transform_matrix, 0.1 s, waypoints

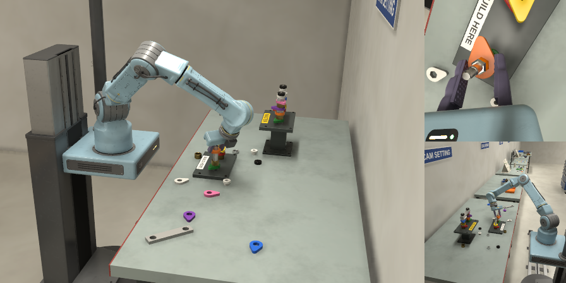R 506 -128 96, -36 45 -82, 78 63 0, 34. Base. Camera 790 -1773 783, -17 91 -37, 98 20 2
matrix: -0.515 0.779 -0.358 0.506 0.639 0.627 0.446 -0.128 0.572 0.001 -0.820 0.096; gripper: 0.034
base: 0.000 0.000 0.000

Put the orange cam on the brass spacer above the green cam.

matrix: -0.509 0.782 -0.359 0.506 0.642 0.623 0.447 -0.128 0.573 -0.003 -0.819 0.078; gripper: 0.025
